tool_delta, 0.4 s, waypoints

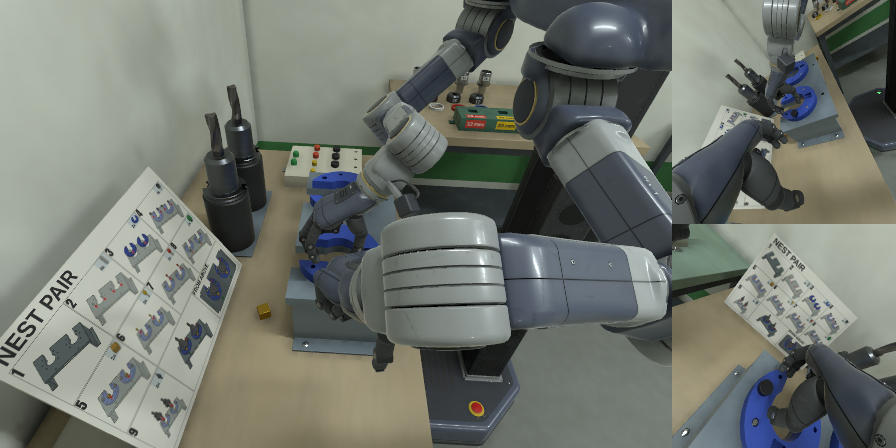R 13 462 474, 0 100 0, -100 0 -5, 52, tips 15 14 124, 24 80 125, 6 80 125, -10 40 66, -21 39 59. L 45 365 256, 0 100 0, 30 0 -95, 73, tips 14 -3 124, 24 -90 125, 6 -91 125, -10 -40 66, -21 -39 60. Base. Camera 656, 2 64 77, 100 -3 0

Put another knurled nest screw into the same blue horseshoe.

R358491494501500446501t500499500i500500500m500500500r500500499l500500500 L500499500500500500500t500500500i500499500m500500500r500500500l500500500 B500500500
